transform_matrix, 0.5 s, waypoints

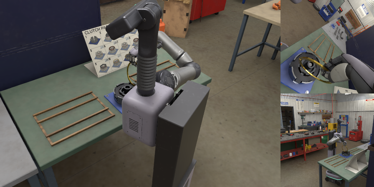R 319 -356 208, 1 -1 -100, 49 87 0, 0, tips 13 38 103, 19 44 105, 5 43 104, -8 34 49. Base. Camera -307 620 928, 41 -67 -62, -84 -54 2
matrix: -0.871 0.492 0.006 0.319 0.492 0.871 -0.007 -0.356 -0.009 -0.003 -1.000 0.208; gripper: 0.000; thumb: 0.013 0.038 0.103; index: 0.019 0.044 0.105; middle: 0.005 0.043 0.104; ring: -0.008 0.034 0.049
base: 0.000 0.000 0.000

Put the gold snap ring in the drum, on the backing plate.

matrix: -0.867 0.498 0.001 0.313 0.498 0.867 0.000 -0.348 -0.001 0.000 -1.000 0.200; thumb: 0.014 0.044 0.101; index: 0.019 0.042 0.104; middle: 0.005 0.041 0.103; ring: -0.008 0.035 0.047
